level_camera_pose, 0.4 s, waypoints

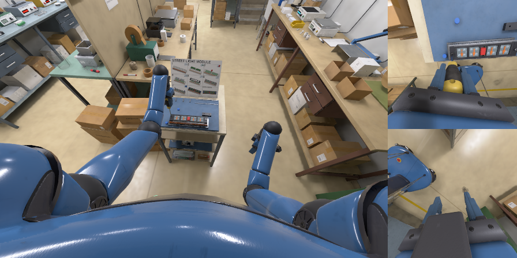R 376 747 333, 0 100 0, 64 0 77, 56. L -169 625 595, 0 100 0, 94 0 -35, 33. Base. Camera 845, 0 84 54, 100 0 0
R594687333500600500564500577056 L458656399500600500594500465033 B500500500

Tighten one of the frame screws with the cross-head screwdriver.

L458658399500600500556500417001
